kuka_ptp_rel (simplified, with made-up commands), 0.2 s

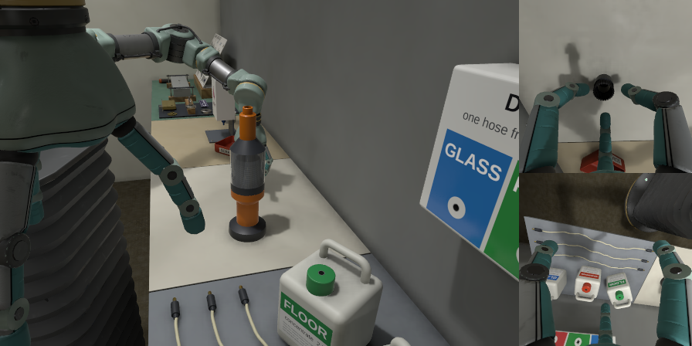R joints -24 133 31 110 -81 92 99, 405 -327 360, 0 0 -100, 0 100 0, 142, tips 0 -82 147, 71 41 147, -71 41 147. L joints 92 63 -114 98 -115 81 -121, 461 407 66, 0 0 -100, -68 -73 0, 54, tips 0 35 147, 31 -17 147, -30 -18 146. Torso joints 357. Base. Camera 546 -531 526, -5 90 -44, 100 7 2

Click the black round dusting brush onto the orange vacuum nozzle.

L: PTP_REL {A1 -1.86, A2 -0.74, A3 0.16, A4 -1.16, A5 0.01, A6 -1.77, A7 0.56}
L: GRIP(53.5)
